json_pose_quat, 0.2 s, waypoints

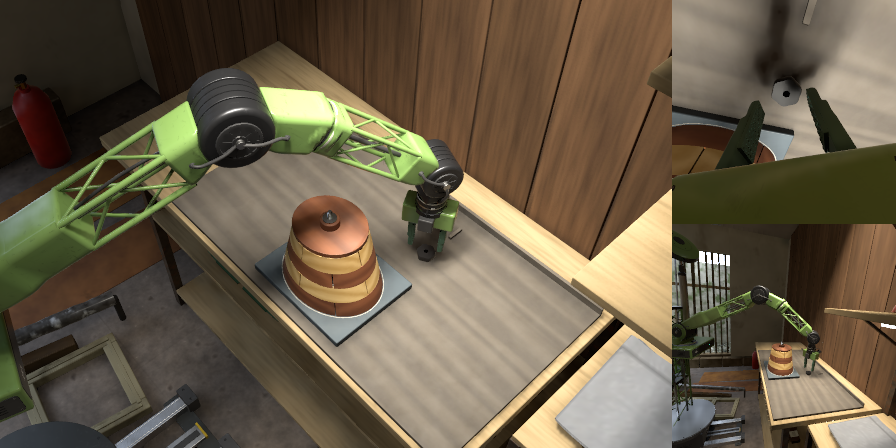R 1052 -132 61, -1 1 -100, 70 -71 -1, 56. Base. Camera 430 -975 1372, 28 58 -77, 89 -45 -2
{"arm": {"position": [1.052, -0.132, 0.061], "rotation": [0.005, -0.926, -0.379, 0.003], "gripper": 0.056}, "base": [0.000, 0.000, 0.000]}

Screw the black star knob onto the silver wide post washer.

{"arm": {"position": [1.053, -0.134, 0.052], "rotation": [0.003, -0.925, -0.379, 0.000]}, "base": [0.000, 0.000, -0.001]}
